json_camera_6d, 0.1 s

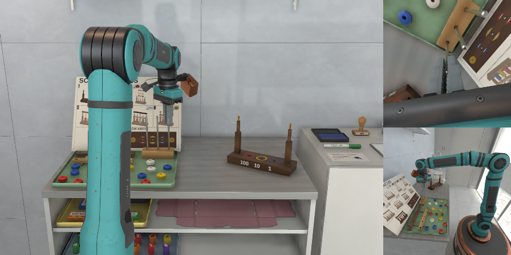R -84 -25 1529, 0 95 31, -66 -23 72, 5. Camera 599, 0 -95 -31
{"arm": {"position": [-0.084, -0.025, 1.529], "rotation": [-0.753, 0.204, -0.625, -0.658, -0.230, 0.717], "gripper": 0.005}}

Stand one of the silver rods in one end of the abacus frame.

{"arm": {"position": [-0.084, -0.029, 1.528], "rotation": [-0.753, 0.206, -0.625, -0.658, -0.229, 0.718], "gripper": 0.000}}
